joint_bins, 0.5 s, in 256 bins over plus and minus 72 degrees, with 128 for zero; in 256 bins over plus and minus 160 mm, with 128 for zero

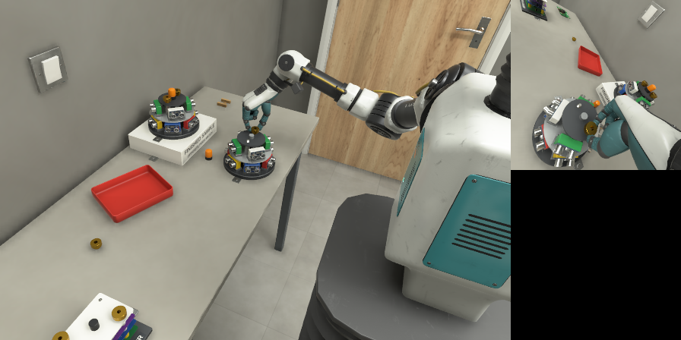R joints 19 51 87 74 -77 -40, 479 -461 120, -1 0 -100, 79 62 -1, 6, tips 14 32 124, 15 62 125, 6 44 69, -9 40 61, -20 39 55. Torso joints 378. Base. Camera 148 464 737, 25 -74 -63, -92 -38 7

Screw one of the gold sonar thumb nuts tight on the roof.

110 119 155 61 135 232 0 128 129 128 128 127 127 128 128 125 128 128 126 127 129 126 128 128 128 128
